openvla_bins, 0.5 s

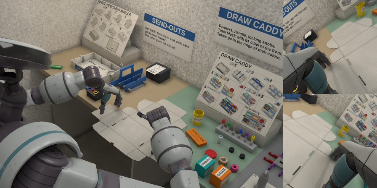R 100 245 1571, -14 86 50, 65 -30 70, 113, tips 21 -9 153, 30 126 155, 6 122 155. L -170 72 1773, -12 84 54, -68 32 -65, 93, tips 22 -1 154, 30 -114 154, 6 -115 154. Base. Camera 1963, 7 -83 -56

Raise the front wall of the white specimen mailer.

102 115 143 142 55 78 255 128 127 127 128 128 128 128 130 127 126 137 84 190 127 75 120 128 116 128 128 142 128 128 141 128 128 128 128
